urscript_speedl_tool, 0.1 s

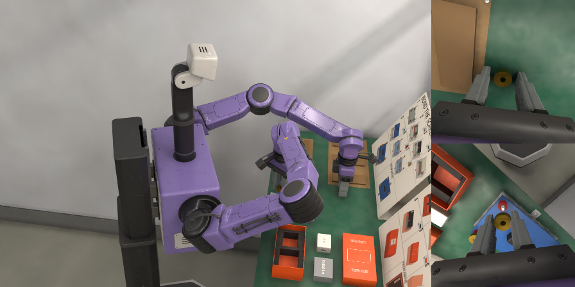R 214 1196 1392, 0 100 0, -66 0 75, 27. L 451 1310 1519, 0 100 0, -16 0 -99, 42. Base. Camera 1325, 0 59 81, 100 0 0

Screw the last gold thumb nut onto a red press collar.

speedl(in_tool([0.000, 0.000, 0.000, 0.00, 0.00, 0.00]), a=5) # right
rq_move(255) # right
speedl(in_tool([0.001, 0.000, 0.003, 0.00, 0.00, 0.00]), a=5) # left
rq_move(249) # left
set_base([0.000, 0.000, 0.00])
